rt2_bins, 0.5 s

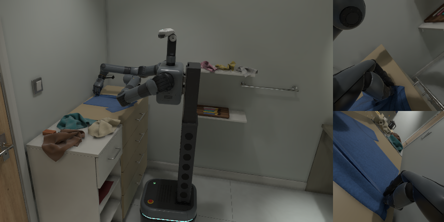R 690 -330 973, 20 -1 -98, 13 99 2, 0, tips 17 39 124, 24 54 125, 6 50 126, -13 47 121. L 362 -288 974, 1 1 -100, 11 99 1, 1, tips 16 -34 124, 24 -50 125, 6 -52 125, -13 -48 122. Base. Camera -65 1776 1735, 7 -92 -38, -99 -9 5

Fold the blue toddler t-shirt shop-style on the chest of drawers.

0 129 134 161 128 128 130 255 124 112 139 129 137 134 128 132 131 128 128 128 128 133 162 128 130 128 255 128 128 128 128 128 128 128 128 128 128 128 128 128 128 128
